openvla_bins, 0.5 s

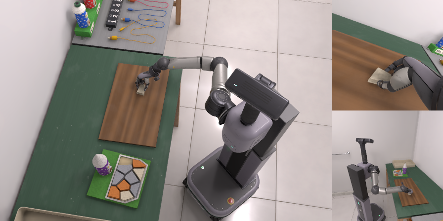R -138 -126 1933, -16 82 54, -94 -29 16, 16, tips 13 19 104, 13 60 105, 6 37 58, -8 34 52. Base. Camera 2614, -1 -45 -89

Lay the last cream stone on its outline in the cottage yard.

120 162 79 129 150 170 4 128 128 128 128 128 128 128 128 125 128 128 127 128 128 128
